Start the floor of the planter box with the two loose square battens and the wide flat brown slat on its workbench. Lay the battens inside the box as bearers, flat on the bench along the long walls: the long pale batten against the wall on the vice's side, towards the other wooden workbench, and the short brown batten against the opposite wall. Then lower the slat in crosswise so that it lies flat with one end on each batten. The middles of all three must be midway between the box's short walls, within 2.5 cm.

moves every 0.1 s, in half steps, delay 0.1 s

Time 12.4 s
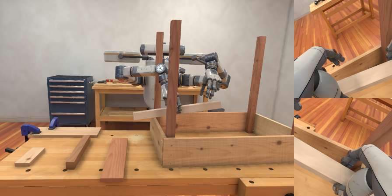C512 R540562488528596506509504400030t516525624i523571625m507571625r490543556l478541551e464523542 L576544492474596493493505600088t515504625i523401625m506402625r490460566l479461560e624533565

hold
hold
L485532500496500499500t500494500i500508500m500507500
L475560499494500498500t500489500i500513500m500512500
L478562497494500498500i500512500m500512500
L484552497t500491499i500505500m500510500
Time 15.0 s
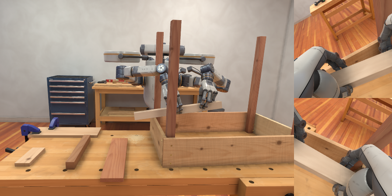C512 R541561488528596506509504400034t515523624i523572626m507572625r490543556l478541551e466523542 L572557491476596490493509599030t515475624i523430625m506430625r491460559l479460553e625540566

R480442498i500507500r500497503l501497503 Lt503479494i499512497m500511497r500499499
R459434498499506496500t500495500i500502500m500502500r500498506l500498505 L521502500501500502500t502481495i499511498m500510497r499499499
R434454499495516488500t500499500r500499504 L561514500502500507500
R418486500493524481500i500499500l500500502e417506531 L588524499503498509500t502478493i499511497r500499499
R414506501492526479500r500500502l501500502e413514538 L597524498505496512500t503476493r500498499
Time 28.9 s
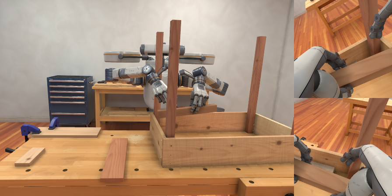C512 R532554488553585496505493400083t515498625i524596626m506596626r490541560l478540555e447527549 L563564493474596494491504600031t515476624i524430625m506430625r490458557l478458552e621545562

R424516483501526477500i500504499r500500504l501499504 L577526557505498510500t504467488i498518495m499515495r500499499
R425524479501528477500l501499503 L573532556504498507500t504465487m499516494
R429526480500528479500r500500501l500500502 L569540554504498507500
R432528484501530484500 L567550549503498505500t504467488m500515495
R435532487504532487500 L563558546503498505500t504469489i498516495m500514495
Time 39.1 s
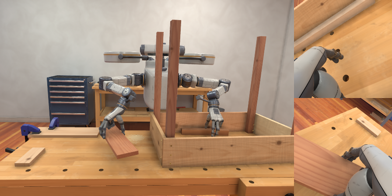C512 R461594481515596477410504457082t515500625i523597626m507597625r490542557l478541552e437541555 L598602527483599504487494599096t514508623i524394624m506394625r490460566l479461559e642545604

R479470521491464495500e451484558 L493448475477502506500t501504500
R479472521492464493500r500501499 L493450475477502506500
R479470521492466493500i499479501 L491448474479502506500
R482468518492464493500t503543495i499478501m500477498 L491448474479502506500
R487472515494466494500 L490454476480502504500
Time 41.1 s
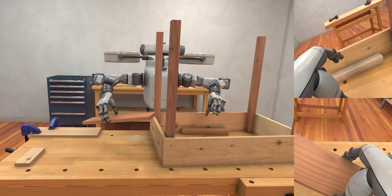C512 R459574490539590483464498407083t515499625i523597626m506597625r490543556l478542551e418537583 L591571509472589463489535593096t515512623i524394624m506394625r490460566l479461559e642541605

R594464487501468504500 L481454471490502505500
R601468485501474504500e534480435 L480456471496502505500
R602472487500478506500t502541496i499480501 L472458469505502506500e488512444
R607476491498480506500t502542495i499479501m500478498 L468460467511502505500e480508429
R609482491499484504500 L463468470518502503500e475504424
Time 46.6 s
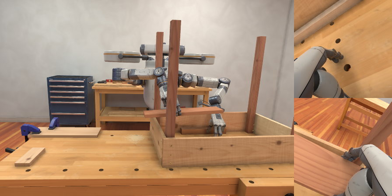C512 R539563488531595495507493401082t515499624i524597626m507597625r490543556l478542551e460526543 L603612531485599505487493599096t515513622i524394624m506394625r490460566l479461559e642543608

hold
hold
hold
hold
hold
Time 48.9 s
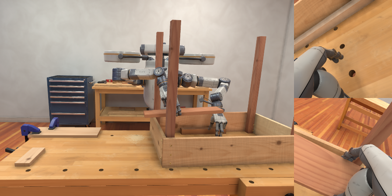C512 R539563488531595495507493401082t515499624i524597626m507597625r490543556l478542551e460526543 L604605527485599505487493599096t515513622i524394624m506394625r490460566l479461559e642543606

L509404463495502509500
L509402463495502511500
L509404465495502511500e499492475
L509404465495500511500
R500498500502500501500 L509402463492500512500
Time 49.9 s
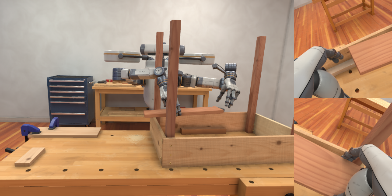C512 R539563488530595496507494400082t515499624i524597626m507597625r490543556l478542551e460526543 L603554505465594496490501600096t515513622i524394624m506394625r490460566l479461559e638542588

L407500461496500507500
L404506465496502507500
L402510464496502507500e466504448
L410510466496500507500
L446504479
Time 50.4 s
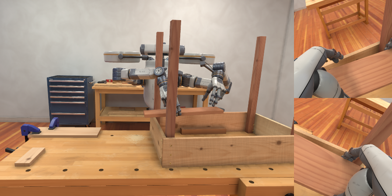C512 R539563488530595496507494400082t515499624i524597626m507597625r490543556l478542551e460526543 L578553494458591493491504600096t515513622i524394624m506394625r490460566l479461559e629543572

L483502495498500501500
hold
hold
hold
L500500500
hold
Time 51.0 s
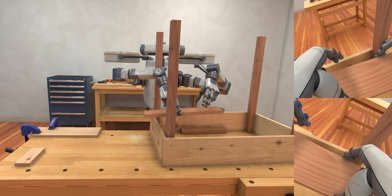C512 R539563488530595496507494400082t515499624i524597626m507597625r490543556l478542551e460526543 L571554492456590491491505599096t515513622i524394624m506394625r490460566l479461559e627544568

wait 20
Rt503541496i498480501
hold
hold
L484522497502500501500
L468542495
L466548494502500501500
L476540497
L487524500
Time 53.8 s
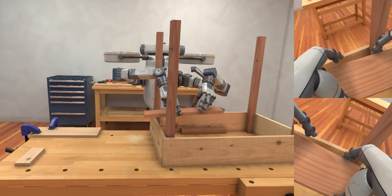C512 R539563488530595496507494400082t515499624i523597626m506597625r490543556l478542551e460526543 L566561490456590493491504600096t515513622i524394624m506394625r490460566l479461559e625547566

hold
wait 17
Rt502540496i499481501m500479498
Lt500494502i500503501m500503500
L498502499t500491502i500510501m500513500
L497504497i500509501
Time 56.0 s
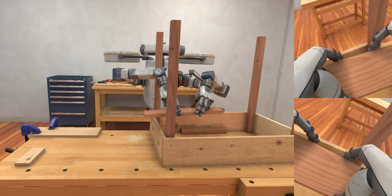C512 R539563488530595496507494400082t515499624i523597626m506597625r490543556l478542551e460526543 L564564490456590493491504600096t515511623i524395624m506395625r490460566l479461559e624548566

Lt500498500i500507500m500505500
Rt502539497m500480499 Lt501485504i500506502m500505501r500500499
Lt501463504i499515502m500515500r500500497l500499498
Lt503444499i499526502m500525498l501500497
Lt503444496i498529501m500528497r500500497l501500497
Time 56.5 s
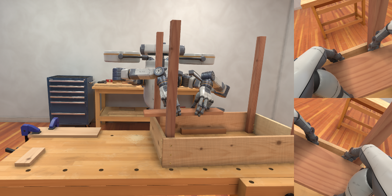C512 R539563488530595496507494400083t515499624i523597626m506597625r490543556l478542551e460526543 L564564490456590493491504600088t514505625i524402625m506402625r490460565l479461559e624549566

Li498530500m500529496r500500497l501500497
R501498502 Lt503449495i498531500m499530496r500500497
Lr500500497l500500498
R501500502t500535498i500483502m501482500 Lr500500497l500500498
R504498501t500516501i500493501m500492500 L504498501
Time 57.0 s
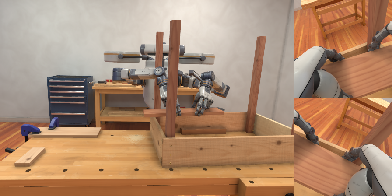C512 R539563488530595496507494400083t515499624i523597626m506597625r490543556l478542551e460526543 L564564490456590492491504600083t514500626i524402625m506402625r490460560l479461554e624549566

R510496501t500499500i500501500m500501500 L508496500t504450495r500499498l500499498
R510496501t500497500i500502500m500502500 L508496500
R504496501t500496500i500503500m500504500
R492474500t500491499i500506499m500509500r500498502l500499502 Lr499499499l500499499
R477442499i501505499m500507500r500498506l500499503
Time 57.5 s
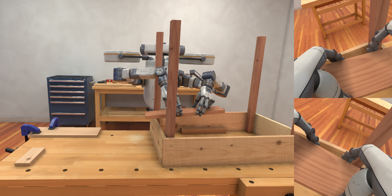C512 R540563488531595496507494400090t515495624i523600625m506600625r490543556l478542551e461526542 L565564490456590493491504600083t514501626i523403626m506402625r491459558l479460552e625548567

R458434502498506493500i501503499r500499505l501497504 L519500520499490502500
R439446502498512485500r500500503l501499505 L544504547501476502500r500499499l500499499
R426470503499516477500r500500502 L557506561503466503500
R422490502500518473500r500500502l500500503e423520539 L561504562503464503500
R421504499498520472500r500500502e423526546 L561506562503464503500
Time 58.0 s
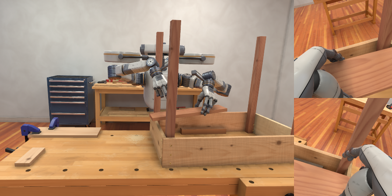C512 R528549488540591492499492400096t515487623i524605624m506607625r490541562l479539557e450524548 L573565498457590487476503597083t514501626i523403626m506402625r490458556l478458551e631548575

R423504500498520472500r500500502l500500502e431528548 L558506564503466503500
R424504502498520472500r500500502e439528550 L552506557501466502500
R424504502499520470500r500500502e441530555 L545506551503464503500
R425504500499520470500e447526559 L539504545504464501500
R425504500498518472500 L532504541502466501500
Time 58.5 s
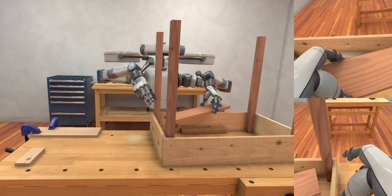C512 R507549488560577481478493403096t515487623i524605624m506607625r490541565l478539560e431531561 L588567514462589475445500583083t514501626i523403626m506402625r490458556l478458550e639544592

R424504502498518472500 L524504537502466501500
R426504503498520472500 L520504531502466501500
R448504501499514481500 L515504527502466501500
L511506526504464501500
L508506523504464501500t505450495r500499499
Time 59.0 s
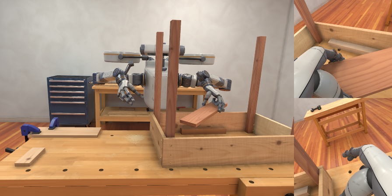C512 R489550488573561468461499408096t515487623i524605624m506607625r490541566l478539560e421537577 L595568523473590466421499561083t514501626i523403626m506402625r490458556l478458550e640543595

L506504521502466499500e490504465
L505504518502468499500e491498468
L501504517502470501500e490484470
L500504515502472501500e492458472
Re500504500 L502502513501472498500e493438481
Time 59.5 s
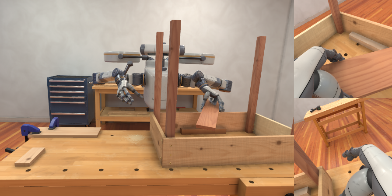C512 R489550487573561468461499408096t515487623i524605624m506607625r490541566l479539560e421536577 L597570529485591462406498533083t515501626i523403626m506403625r490457555l478458550e637543586

L506502514501470498500e489434482
L504504514502470499500e487436481
L504508514504468499500e480442477
L506516508506466500500e475458472
L507526498509466498500e473474465
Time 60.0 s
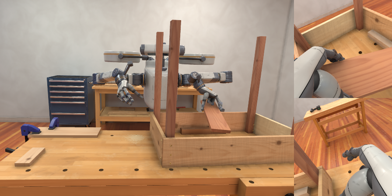C512 R489550487573561468461499408096t515487623i524605624m506607625r490541566l479539560e421537577 L598572533497593462400499505083t515501626i523403626m506403625r490457555l478458550e634527580

L506540479513476500500e473484465
L506552460516490501500e476490468
L504538468512498502500
L502514488
L501500498
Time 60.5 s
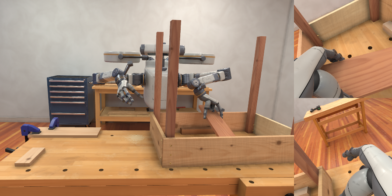C512 R489550487573561468461499408096t515487623i524605624m506607625r490541566l479539560e421537577 L600583528503597474401499487083t515501626i523403626m506403625r490457555l478458550e627523571

hold
hold
hold
L499496502
Lt503451496i498531500m500529497
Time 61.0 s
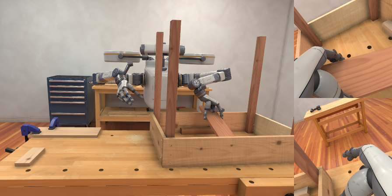C512 R489550487573561468461499408096t515487623i524605624m506607625r490541566l479539560e421537577 L600583527503597474401499487083t515501626i523403626m506403625r490457555l478458550e627523571

L498496499
hold
hold
hold
hold
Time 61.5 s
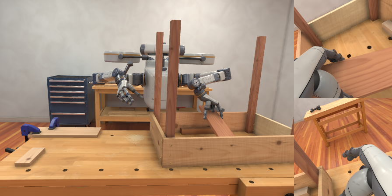C512 R489550487573561468461499408096t515487623i524605624m506607625r490541566l479539560e421537577 L599583527503597474401499487083t515501626i523403626m506403625r490457555l478458550e627523571

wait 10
Lt502451496
hold
hold
hold
hold
hold
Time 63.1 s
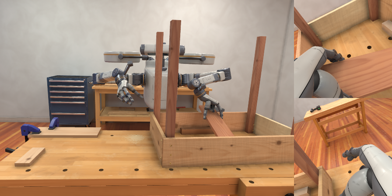C512 R489550487573561468461499408096t515487623i524605624m506607625r490541566l479539560e421537577 L599583527503597474401499487083t514501626i523403626m506403625r490457555l478458550e627523571

hold
hold
hold
hold
hold
hold
hold
hold
hold
hold
hold
hold
hold
hold
Lt503452496
hold
hold
hold
hold
hold
hold
hold
hold
hold
hold
hold
hold
hold
hold
hold
hold
Lt504452496m500529497
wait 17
Lt505451496
hold
hold
hold
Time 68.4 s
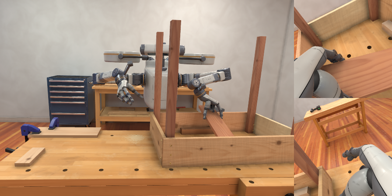C512 R489550487573561468461499408096t515487623i524605624m506607625r490541566l479539560e421537577 L599583527503597474401499487083t515502625i523404626m506404626r490457555l478458550e627523571

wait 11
Lt503451496m500527497
hold
hold
hold
hold
hold
hold
hold
Lt502451496
hold
hold
hold
hold
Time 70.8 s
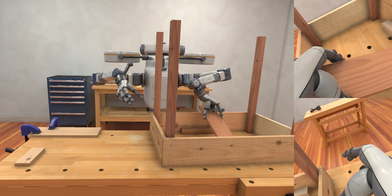C512 R489550487573561468461499408096t515487623i524605624m506607625r490541566l479539560e421537577 L599583527503597474401499487083t514502625i523404626m506404626r490457555l478458550e627523571

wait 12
L509520490496498499500
L518540482494498498500
L517550486490498499500
L507550496484500499500
L499546504482500499500e511562503
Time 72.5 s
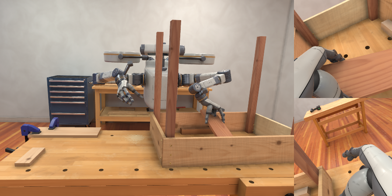C512 R489550487573561468461499408096t515487623i524605624m506607625r490541566l479539560e421537577 L602590524504595470401500486083t514502625i523404626m506404626r490457555l478458550e628527571

Re501498498 L496538507482500499500e515590511
L500534508482498497500e512588516
L500534506484498497500e509578519
L499534504484500499500e504570522
L499534504484500499500t505451496m499528497e501562523
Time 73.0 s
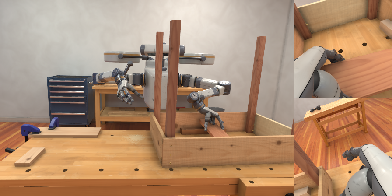C512 R489549487573561468461499408096t515487623i524605624m506607625r490541566l479539560e421537577 L603601525507590456401500485083t514502625i523404626m506404626r490457555l478458550e630547573

L501530504486498498500e498552520
L499516502e499528510
L500504500496500499500
hold
L500502500
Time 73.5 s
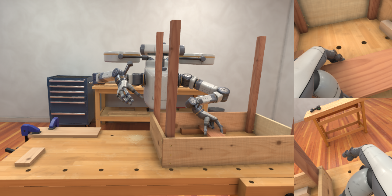C512 R488550488573561468461499408096t515487623i524605624m506607625r490541566l479539560e421537577 L603607526509585448401501485083t514502625i523404626m506404626r490457555l478458550e630557577

hold
hold
R500500500
hold
hold
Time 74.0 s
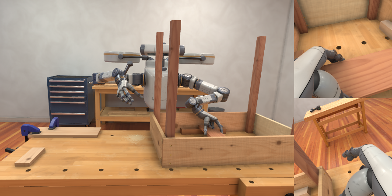C512 R488550488573561468461499408096t515487623i524605624m506607625r490541566l479539560e421537577 L603607526509585448401501485083t514502625i523404626m506404626r490457555l478458550e630557577

hold
hold
hold
hold
hold
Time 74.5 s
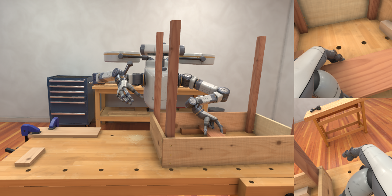C512 R488550488573561468461499408096t515487623i524605624m506607625r490541566l479539560e421537577 L603607526509585448401501485083t514502625i523404626m506404626r490457555l478458550e630557577

hold
hold
hold
hold
hold
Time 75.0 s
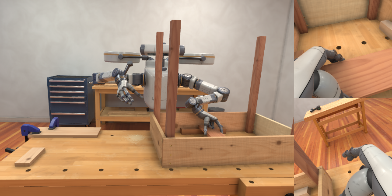C512 R488550488573561468461499408096t515487623i524605624m506607625r490541566l479539560e421537577 L603607526509585448401501485083t514502625i523404626m506404626r490457555l478458550e630557577

hold
hold
hold
hold
hold
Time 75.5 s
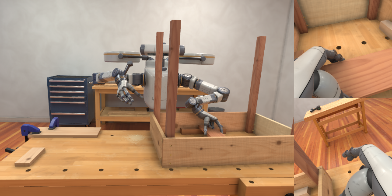C512 R488550488573561468461499408096t515487623i524605624m506607625r490541566l479539560e421537577 L603607526509585448401501485083t514502625i523404626m506404626r490457555l478458550e630557577

hold
hold
hold
hold
hold
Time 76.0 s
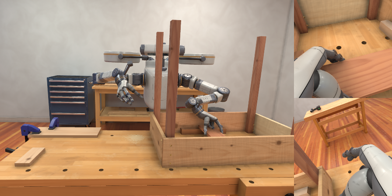C512 R488550488573561468461499408096t515487623i524605624m506607625r490541566l479539560e421537577 L603607526509585448401501485083t514502625i523404626m506404626r490457555l478458550e630557577

Lt503451496
Lt502465500i499521501m500520499
Lt500490502i500506501m500506501
Lt500501500i500499500m500499500
Lt500502500i500497500m500497500
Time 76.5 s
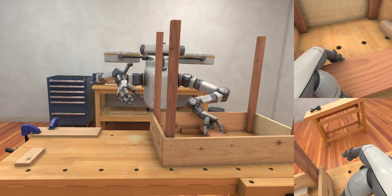C512 R488550488573561468461499408096t515487623i524605624m506607625r490541566l479539560e421537577 L603607526509585448401501485085t514503625i523404626m506404626r490457555l478458550e630557577

Lt500502499m500495500
Li500497500
Lt500501500
Lt500500501
hold
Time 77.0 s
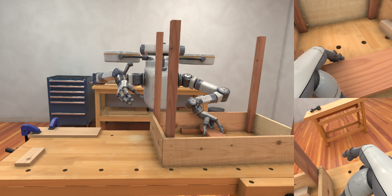C512 R488550488573561468461499408096t515487623i524605624m506607625r490541566l479539560e421537577 L603607526508585448401501485094t514507624i524399626m506398626r490457555l478458550e630557577

hold
hold
hold
Lt500498501
hold
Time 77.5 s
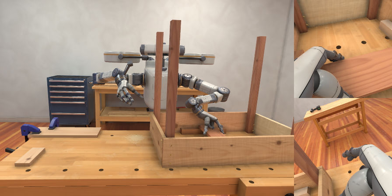C512 R488550488573561468461499408096t515487623i524605624m506607625r490541566l479539560e421537577 L603607526508585448401500485094t514507624i524398626m506398626r490457555l478458550e630557577

Li499501500
hold
L500492500
L499462496500504500500t500501500
L501430490500510500500i500499500m500499500r500500501e513462504
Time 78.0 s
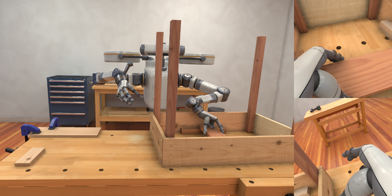C512 R488550487573561468461499408096t515487623i524605624m506607625r490541566l479539560e421537577 L603605526508585448401500485092t514506625i523399626m506398626r490457555l478458550e630557577

L504416478496516501500t500503499i501498499m500498499r500500503l500501503e516452509
L506420466494520500500t501503499i501498499m500498499r500501504e517456513
L508422452491524502500t501503499i501498499r500502507l501502506e517462520
L509426444489526503500i500498500m500499500r500501504l500501503e516470524
L510428440487528502500t500502500r500500504l501502503e512474522
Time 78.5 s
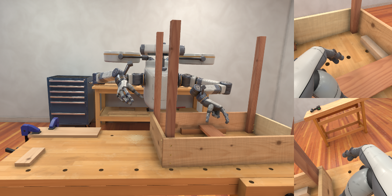C512 R488549487573561468461499408096t515487623i524605624m506607625r490541566l479539560e421537577 L604584516497582443400499503096t515509624i524396625m506396625r490459562l478460555e634546580

L510428438485528500500r500500502l501501503e513474521
L512428441485528500500r500500502
L510434447487526500500r500500502
L505460468493516502500l500500501
Lr500501501
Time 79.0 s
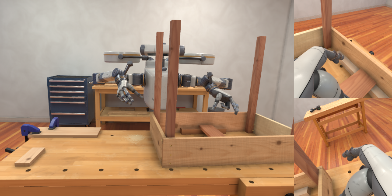C512 R488550488573561468461499408096t515487623i524605624m506607625r490541566l479539560e421537577 L606565501481575436404499528096t515511623i524396625m506395625r490459565l479461559e637540586

L501500498498500499500
hold
hold
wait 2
L499502502
L500504500
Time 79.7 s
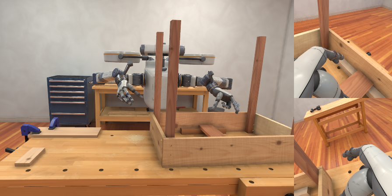C512 R488550488573561468461499408096t515487623i524605624m506607625r490541566l479539560e421537577 L606564500480574436404500529096t515511623i524396625m506395625r490460566l479461559e637540586

hold
hold
hold
hold
hold
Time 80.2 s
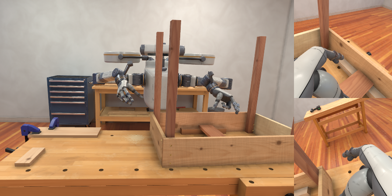C512 R488550488573561468461499408096t515487623i524605624m506607625r490541566l479539560e421537577 L606565500480574436404500529096t515511623i524396625m506395625r490460566l479461559e637540586

hold
hold
hold
hold
